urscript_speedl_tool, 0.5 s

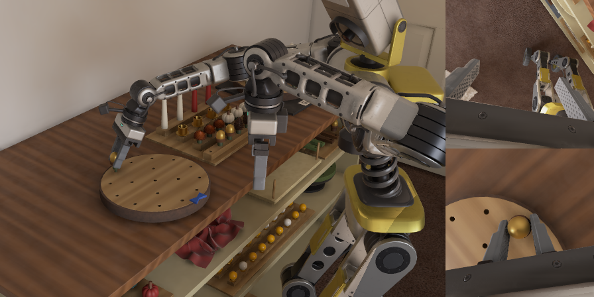R -271 843 1423, -38 90 -19, -44 1 90, 30. L 85 558 938, 0 100 0, 2 0 100, 110. Base. Camera 914, 2 49 87, 100 -3 0

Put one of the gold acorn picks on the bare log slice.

speedl(in_tool([-0.010, 0.002, 0.022, 0.00, 0.00, 0.00]), a=5) # right
rq_move(208) # right
speedl(in_tool([0.000, 0.000, 0.000, 0.00, 0.00, 0.00]), a=5) # left
rq_move(0) # left
set_base([0.000, 0.000, 0.000])
